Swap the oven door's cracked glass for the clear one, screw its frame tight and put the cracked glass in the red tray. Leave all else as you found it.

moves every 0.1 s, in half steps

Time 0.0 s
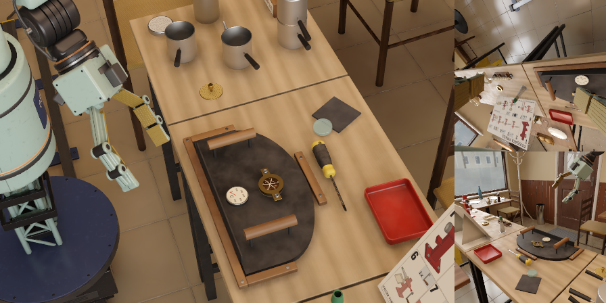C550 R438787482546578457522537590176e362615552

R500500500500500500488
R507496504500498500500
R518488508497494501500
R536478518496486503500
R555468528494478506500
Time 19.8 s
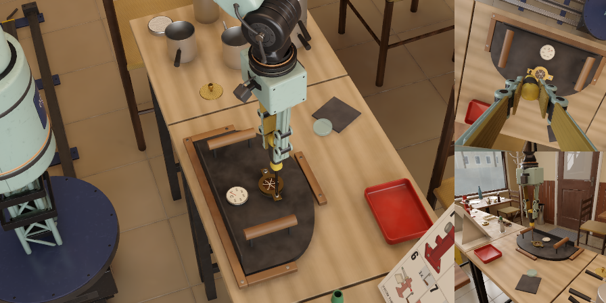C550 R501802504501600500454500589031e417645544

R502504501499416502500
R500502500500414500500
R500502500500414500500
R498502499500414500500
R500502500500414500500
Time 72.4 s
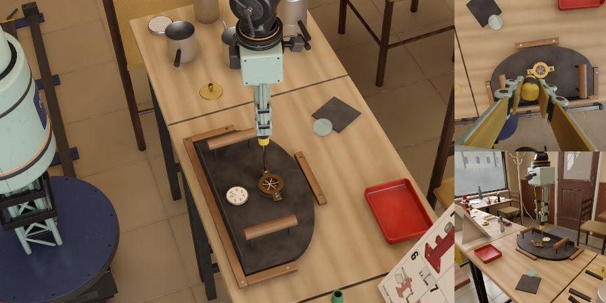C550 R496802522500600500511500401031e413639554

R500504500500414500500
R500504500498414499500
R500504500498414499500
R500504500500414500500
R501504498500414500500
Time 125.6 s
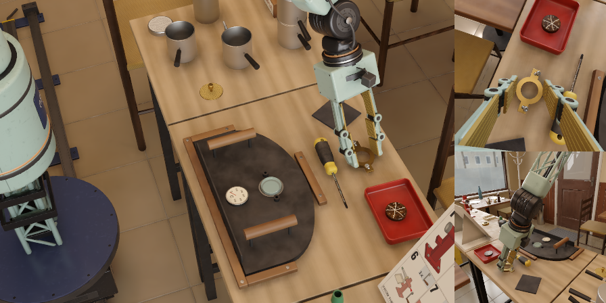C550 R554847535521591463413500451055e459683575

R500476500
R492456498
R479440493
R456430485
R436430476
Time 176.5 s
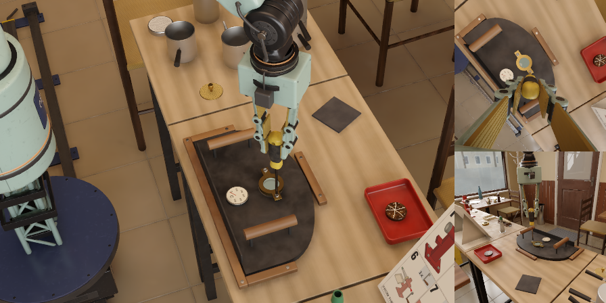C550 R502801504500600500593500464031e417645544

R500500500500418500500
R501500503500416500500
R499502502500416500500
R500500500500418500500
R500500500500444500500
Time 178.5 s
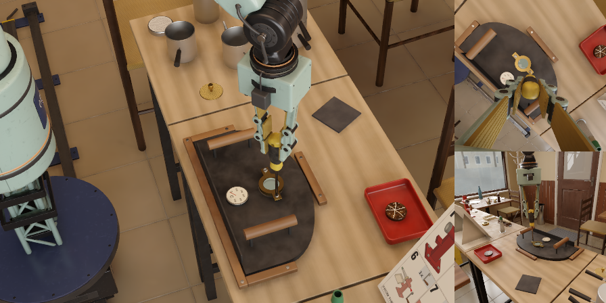C550 R502803504500600500584500446031e418645544

R500504500500584500500
R498504499500584500500
R500504500500584500500
R500504500500584500500
R500504500500584500500
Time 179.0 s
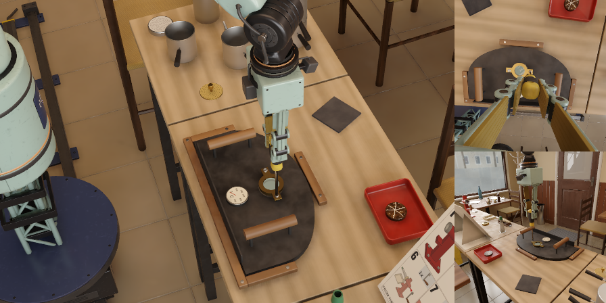C550 R502803504500600500517500401031e418645544

R500504500500584500500
R498504499500584500500
R497504501498584499500
R498504499498584499500
R500504500500584500500
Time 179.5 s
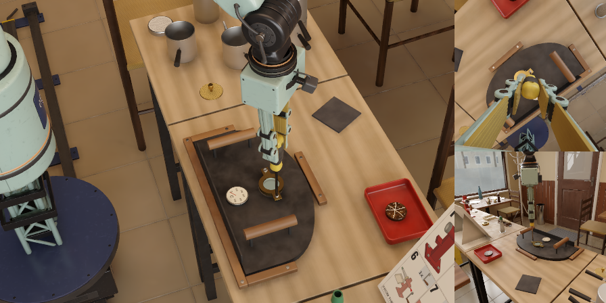C550 R501803504500600500445500417031e417645544

R500504500500584500500
R500504500500584500500
R499504502500584500500
R500504500500582500500
R500504500500560500500
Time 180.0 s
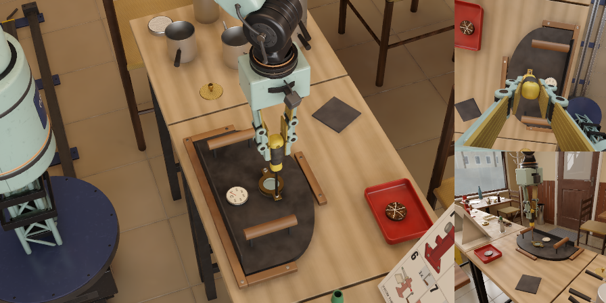C550 R501803504500600500405500469031e418645544

R500504500500530500500
hold
hold
R500504500500536500500
R500504500500570500500
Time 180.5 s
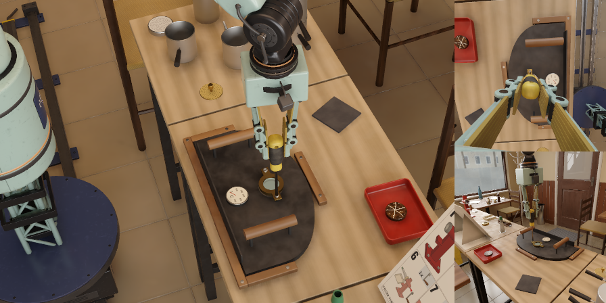C550 R501803504500600500401500489031e418645544

R500504500500586500500
R499504502498586499500
R499504502498580499500
R500504500500552500500
hold
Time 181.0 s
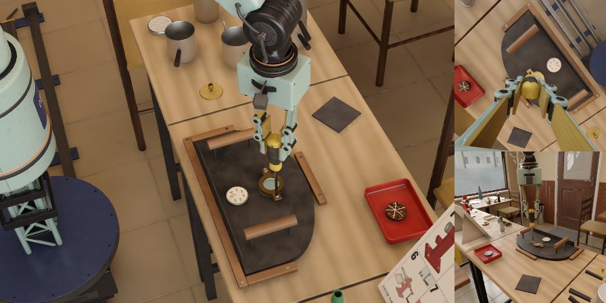C550 R501803504500600500414500551031e418645544

hold
hold
R499494502500498500500
R499486502500486500500
R499482502500458500500
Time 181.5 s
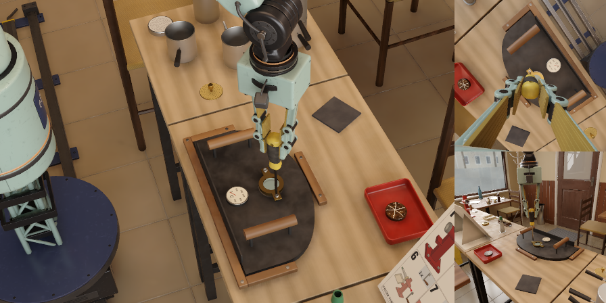C550 R501801504500600500411500545031e417645544

R499486502500430500500
R499492506500416500500
R497492510500414500500
R495492513500414500500
R494494515500414500500
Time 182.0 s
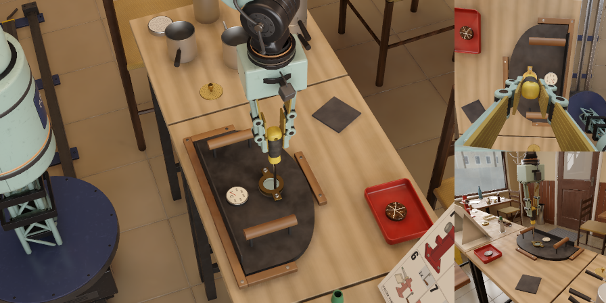C550 R501799507500600500404500471031e415643546

R495494518502412501500
R494494519502412501500
R493496521502412501500
R492498523500412500500
R494498524500412500500
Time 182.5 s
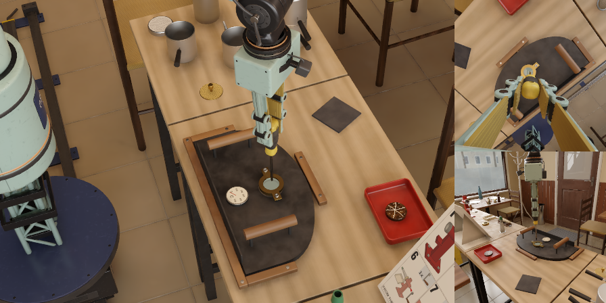C550 R499798512500600500454500411031e414641549

R494496524500412500500
R493496521502412501500
R493498521502412501500
R495498522502412501500
R495500522500412500500
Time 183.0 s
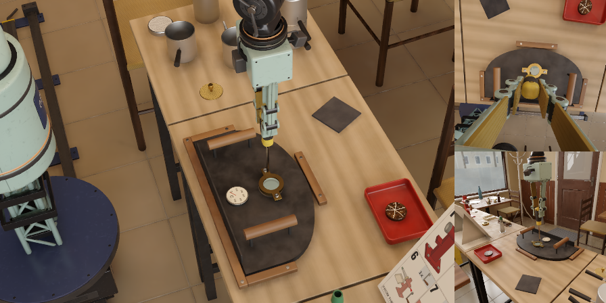C550 R497797517500600500524500403031e412639552

R494500519500412500500
R495502518500412500500
R495502513502412501500
R496502511502414501500
R498504508500414500500
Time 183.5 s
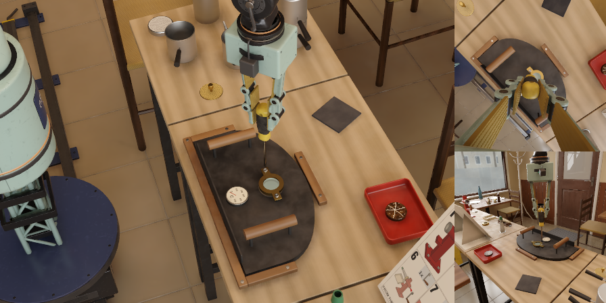C550 R496798522499600500590501457031e412638554

R499504506501414498500
R498506503500414500500
R499508502500414500500
R500510500500414500500
R500508500500420500500
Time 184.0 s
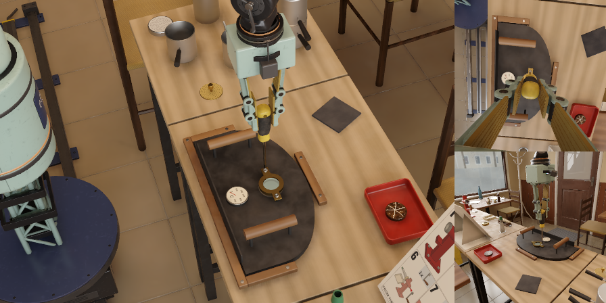C550 R496800522500600500594500533031e413638554

R500504500500450500500
hold
R500500500500498500500
hold
R500502500
R500508500
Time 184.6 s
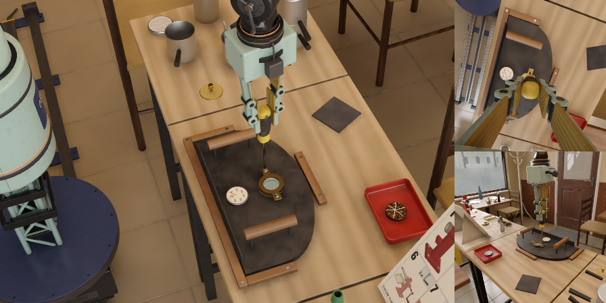C550 R496801522500600500588500547031e413638554

R500512500500504500500
R500510500500532500500
R500506500500564500500
R500506500500580500500
R500506500500584500500
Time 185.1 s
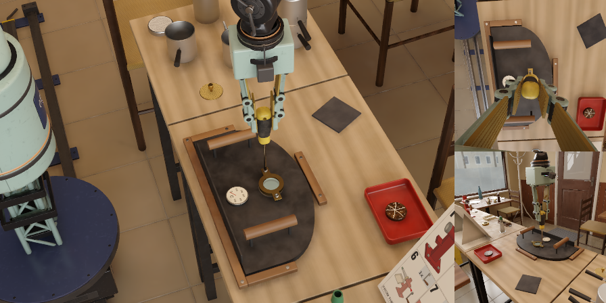C550 R496802522500600500600500504031e414639554

R498506499500586500500
R498506499500586500500
R500506500500586500500
R500506500500586500500
R500506500500586500500
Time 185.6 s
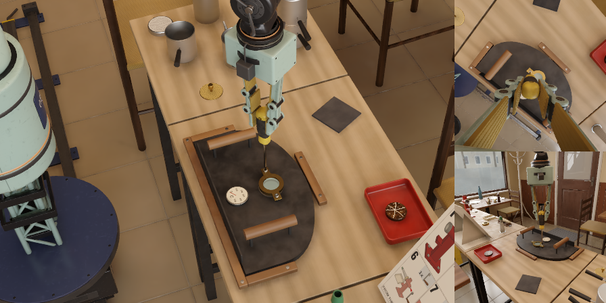C550 R496802522500600500579500438031e414639554

R500506500500586500500
R500506500500586500500
R500506500500584500500
R498506499500584500500
R498506499500586500500
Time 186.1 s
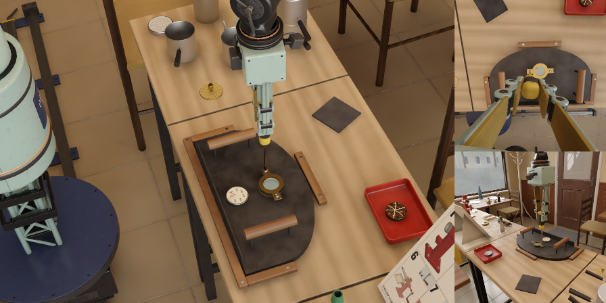C550 R496802522500600500506500400031e414639554

R500506500500586500500
R500506500500586500500
R500506500500586500500
R500506500500586500500
R500506500500584500500
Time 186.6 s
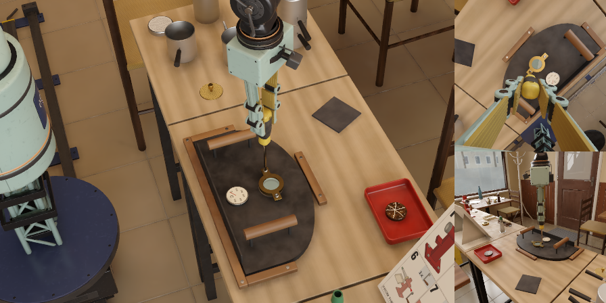C550 R496802522500600500435500424031e414639554

R500506500500584500500
R500506500500586500500
R500506500500586500500
R499506502500586500500
R499506502500586500500
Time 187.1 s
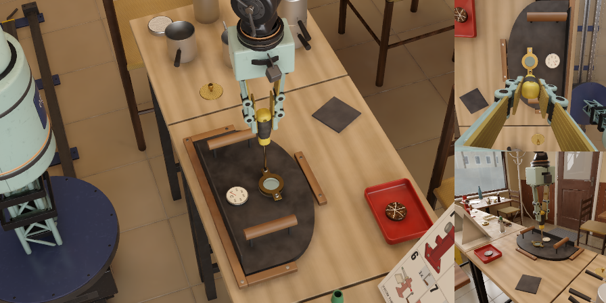C550 R496802522500600500400500492031e414639554

R499506502500586500500
R500506500500586500500
R500506500501586498500
R500506500501584498500
R500506500500584500500
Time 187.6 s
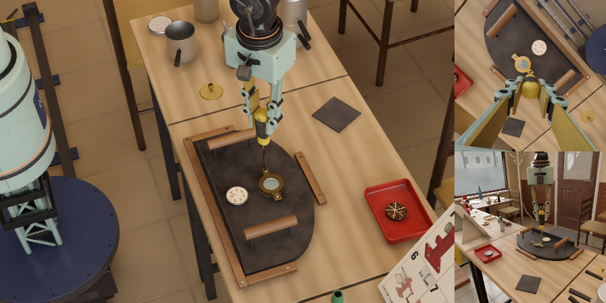C550 R496802522500600500423500563031e413639554

R500506500500586500500
R500506500500584500500
R500500500501560498500
R500490500500528500500
R500488500500484500500
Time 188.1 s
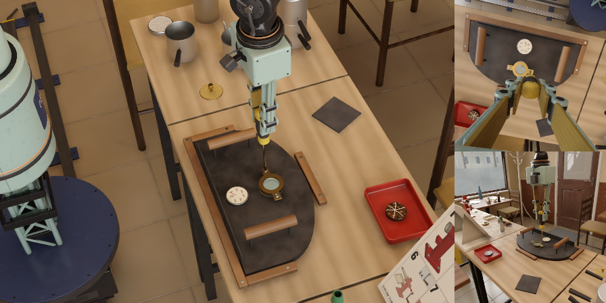C550 R496801522500600500462500593031e413639554

R499490502500444500500
R500498500500422500500
R500500500500418500500
R500500500500418500500
R500500500500418500500
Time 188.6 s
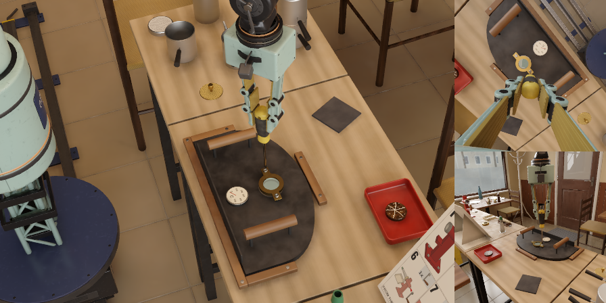C550 R496800522500600500411500546031e413638554

R500500500500418500500
R500500500500418500500
R500500500500418500500
R498498499500416500500
R498498499500416500500
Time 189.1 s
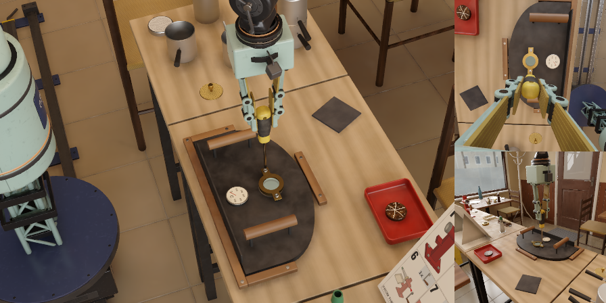C550 R495800522500600500404500472031e412638554

R500500500500418500500
R501500498500418500500
R501500498500418500500
R500500500500418500500
R500500500500418500500
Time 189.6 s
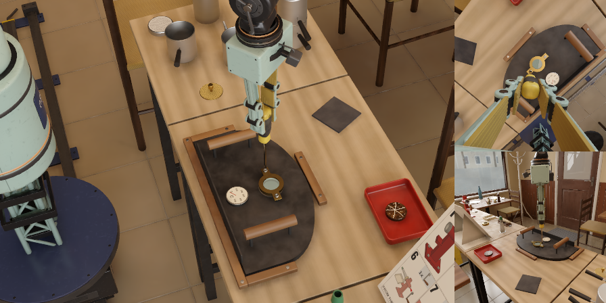C550 R496800522500600500448500414031e412638554

R500500500500416500500
R500500500500416500500
R500500500500416500500
R500500500498418499500
R500498500498418499500
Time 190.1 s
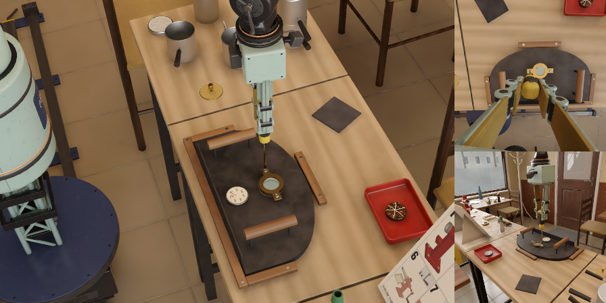C550 R496800522500600500514500401031e413638554

R500498500500418500500
R500498500500418500500
R501502498500418500500
R500502500500416500500
R500500500500416500500
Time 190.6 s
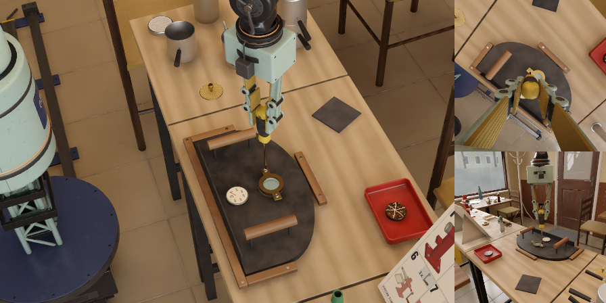C550 R496800522500600500583500444031e413638554

R500500500500418500500
R500500500500418500500
R502502501500418500500
R500502500500416500500
R500500500500416500500
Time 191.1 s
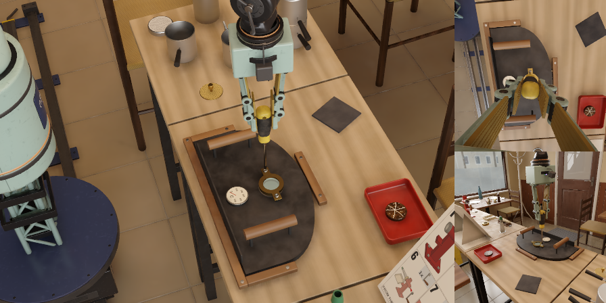C550 R496801522500600500599500517031e413638554

R500500500500420500500
R500500500500446500500
R500500500500478500500
R500500500500496500500
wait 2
R500504500500498500500
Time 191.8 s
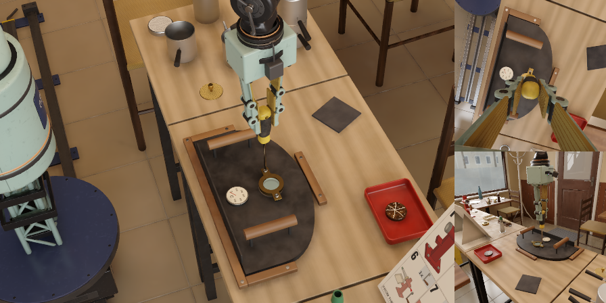C550 R496801522500600500588500547031e413638554

R500510500500500500500
R500510500500528500500
R500504500500560500500
R497504501500578500500
R499504502500584500500
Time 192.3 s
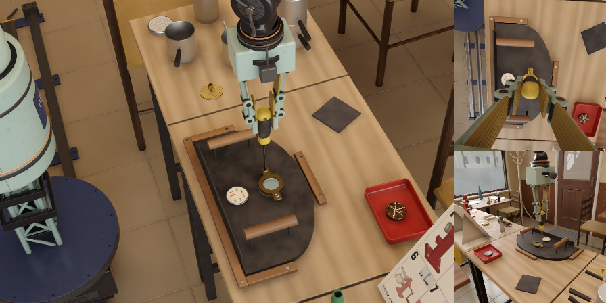C550 R496802522500600500598500522031e414639554

R499504502500586500500
R500504500500586500500
R500504500500586500500
R500504500501586498500
R500504500500586500500
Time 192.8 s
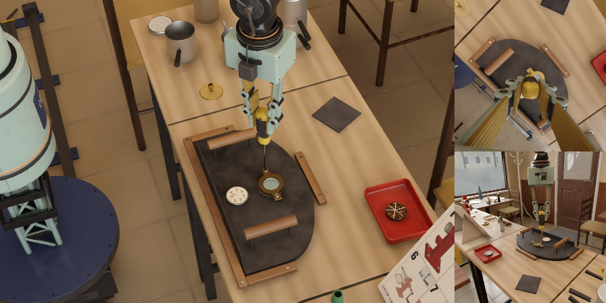C550 R496802522500600500581500441031e413639554

R500504500500586500500
R500504500500586500500
R500504500500586500500
R500504500500586500500
R500504500500586500500
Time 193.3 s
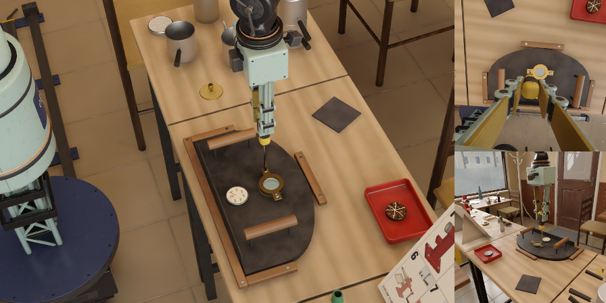C550 R496802522500600500517500401031e414639554

R500504500500586500500
R500504500501586498500
R500504500500586500500
R500504500500586500500
R500504500500586500500
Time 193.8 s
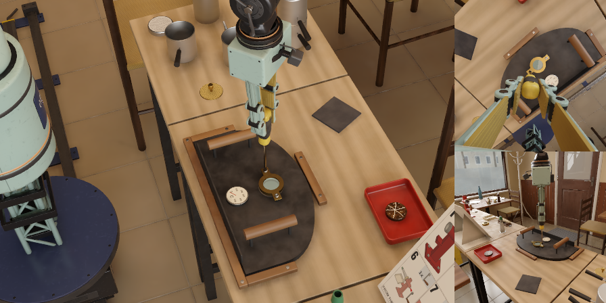C550 R496802522500600500443500418031e413639554

R500504500500586500500
R500504500500586500500
R500504500500586500500
R500504500500586500500
R500504500500586500500
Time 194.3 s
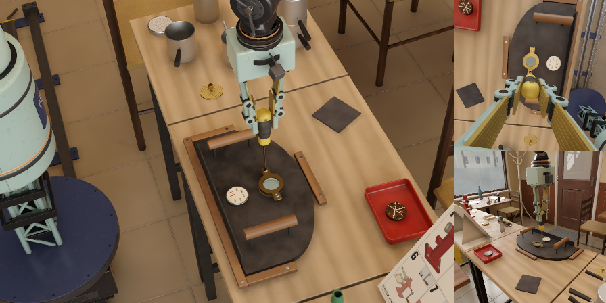C550 R496802522500600500404500473031e414639554

R500504500500586500500
R500504500500586500500
R500504500500586500500
R500504500500586500500
R500504500500586500500
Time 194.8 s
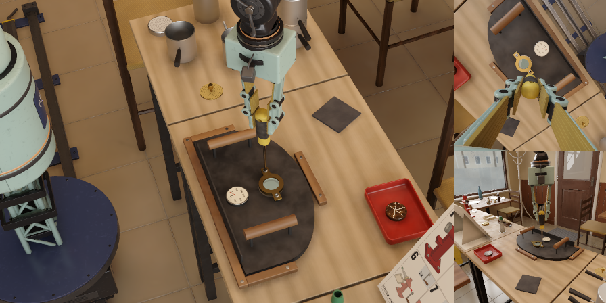C550 R496802522500600500416500555031e414639554

R500504500500586500500
R500504500500586500500
R500500500500566500500
R499492502501534498500
R499486502501492498500
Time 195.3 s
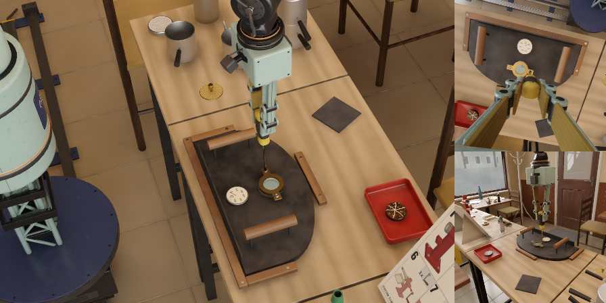C550 R496802522500600500462500592031e413639554

R500488500500450500500
R501496498500426500500
R500502500500418500500
R500500500500418500500
R500500500498418499500
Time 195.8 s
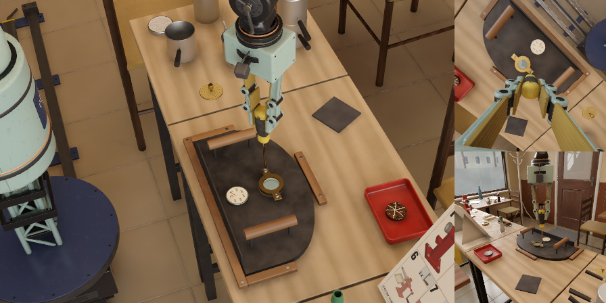C550 R496800522500600500416500555031e413638554

R500500500500418500500
R499498502500418500500
R500500500500418500500
R500500500500418500500
R500500500500418500500
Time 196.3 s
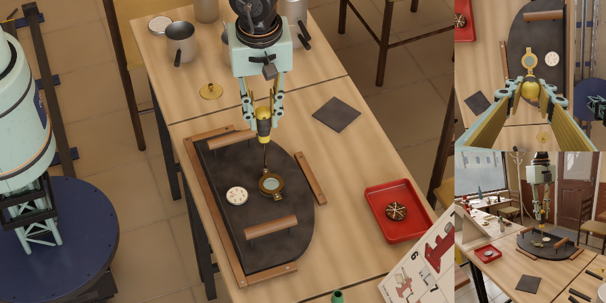C550 R496800522500600500401500483031e413638554

R500500500500418500500
R498500499500416500500
R498500499500416500500
R500498500500418500500
R500498500498418499500
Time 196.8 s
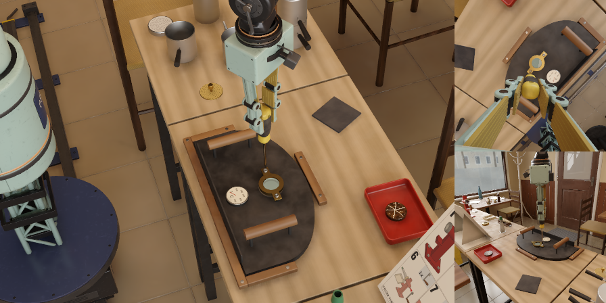C550 R496800522500600501440501420031e412638554

R500500500498418499500
R500500500500418500500
R501500498499418502500
R501500498499416502500
R500500500500418500500
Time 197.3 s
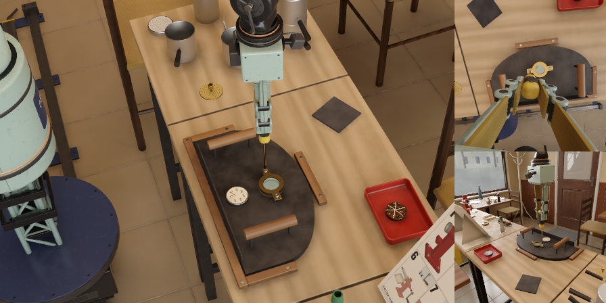C550 R496800522500600500511500401031e413638554

R500500500500418500500
R500498500500418500500
R500500500500416500500
R500500500500416500500
R500502500500418500500
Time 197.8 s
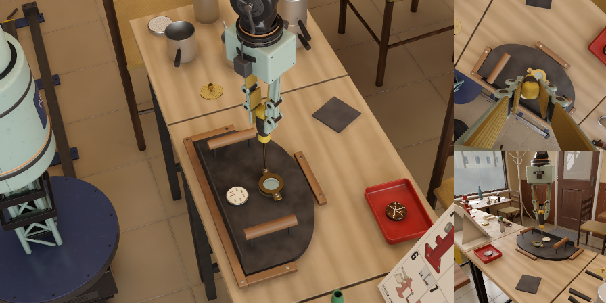C550 R496800522500600500572500430031e413638554

R500500500500418500500
R500500500500416500500
R500500500500416500500
R500502500500418500500
R500502500500418500500
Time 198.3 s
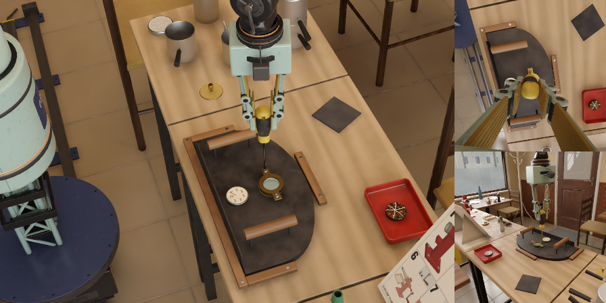C550 R496801522500600500600500499031e413638554

R500500500500418500500
R500500500500438500500
R500500500500470500500
hold
hold
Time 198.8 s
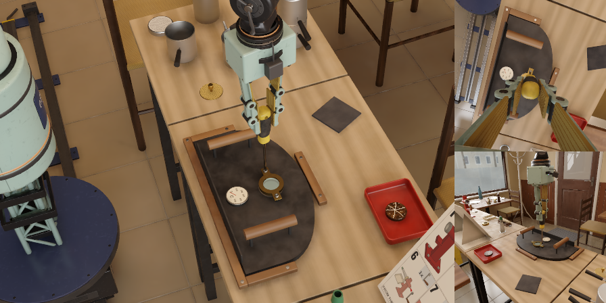C550 R496801522500600500588500547031e413638554

R502504501500500500500
R503510499500504500500
R501510498500532500500
R500504500501564498500
R497504501501582498500
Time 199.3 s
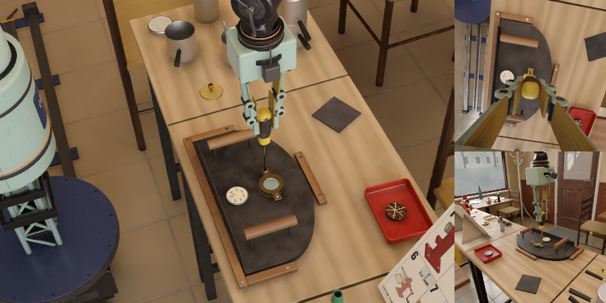C550 R496802522500600500594500533031e414639554

R500504500500586500500
R500504500500586500500
R500504500500584500500
R500504500501584498500
R500504500501586498500
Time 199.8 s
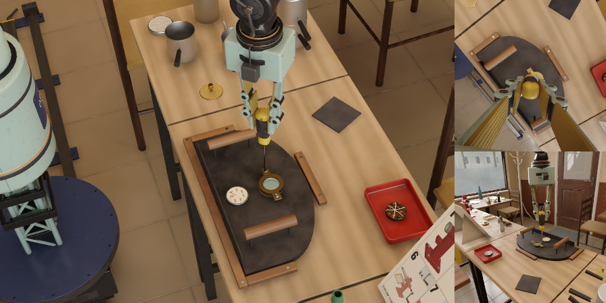C550 R496802522500600500588500452031e414639554

R502504501500586500500
R500504500500586500500
R500504500500586500500
R500504500501586498500
R500504500501584498500
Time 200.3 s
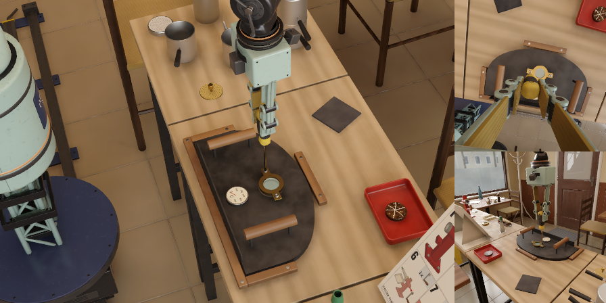C550 R496802522500600500536500407031e414639554

R500504500500586500500
R500504500500586500500
R500504500500586500500
R500504500501586498500
R500504500501584498500
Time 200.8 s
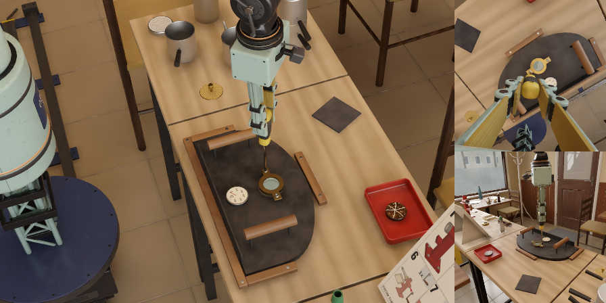C550 R496802522500600500453500411031e414639554

R500504500501584498500
R502504501500586500500
R502504501501586498500
R500504500501586498500
R500504500501586498500
